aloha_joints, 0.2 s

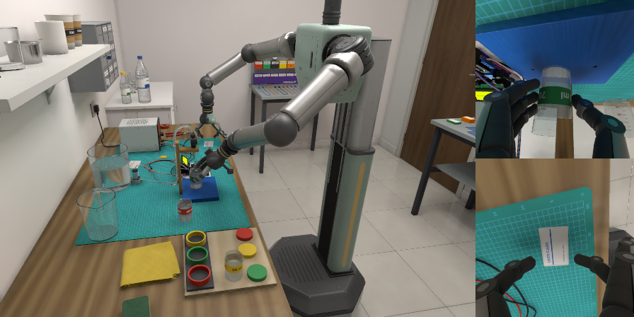R joints 69 62 -101 74 -59 -2 -71, 488 -505 43, 0 0 -100, -99 12 0, 56, tips 0 -38 134, 23 98 133, 0 36 136, -23 98 133. L joints 57 27 -102 97 -8 -58 9, 577 12 72, 69 -17 -70, 24 97 -1, 49, tips 0 34 145, 23 -31 146, 0 -32 146, -23 -31 147. Torso joints 812. Base. Camera 613 1211 710, -16 -89 -42, -99 17 1
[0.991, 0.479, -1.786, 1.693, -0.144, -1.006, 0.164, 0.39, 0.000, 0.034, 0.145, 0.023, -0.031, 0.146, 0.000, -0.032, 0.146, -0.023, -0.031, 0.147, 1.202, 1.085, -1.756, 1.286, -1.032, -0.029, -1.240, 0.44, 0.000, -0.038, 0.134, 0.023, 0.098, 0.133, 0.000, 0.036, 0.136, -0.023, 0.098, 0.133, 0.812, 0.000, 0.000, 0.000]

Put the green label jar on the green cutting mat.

[0.992, 0.480, -1.786, 1.695, -0.143, -1.007, 0.164, 0.27, 0.000, 0.030, 0.144, 0.023, -0.030, 0.146, 0.000, -0.031, 0.146, -0.023, -0.031, 0.146, 1.202, 1.085, -1.756, 1.286, -1.032, -0.029, -1.240, 0.44, 0.000, -0.038, 0.135, 0.023, 0.103, 0.129, 0.000, 0.036, 0.136, -0.023, 0.102, 0.129, 0.812, 0.000, 0.000, 0.000]
